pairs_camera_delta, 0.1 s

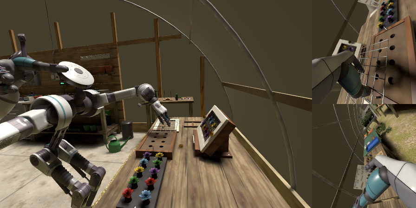R -302 -77 378, 96 16 -22, -27 40 -87, 119, tips 21 -14 152, 30 130 154, 6 130 155. L 70 139 1058, 38 85 36, -53 -11 84, 34, tips 21 -21 154, 22 -94 155, 8 -56 79. Base. Camera 445, -6 -98 -18

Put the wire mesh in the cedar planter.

R: position x=+0 y=+0 z=+0 rotation rx=+0.0 ry=-0.1 rz=+0.0 | L: position x=-27 y=+11 z=-48 rotation rx=-0.1 ry=+0.1 rz=+0.1 grip=-15 thumb thumb_x=+0 thumb_y=-9 thumb_z=-1 index index_x=+1 index_y=+9 index_z=-1 middle middle_x=+0 middle_y=+1 middle_z=+0
